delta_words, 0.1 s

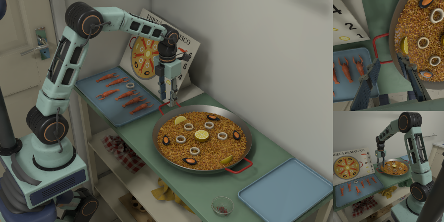R 7 1011 1385, 1 100 0, 67 -1 -74, 47. Base. Camera 1898, 0 61 79, 100 0 0

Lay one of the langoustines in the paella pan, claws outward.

R left 45 down 4 away 30 cw 1 B500500500
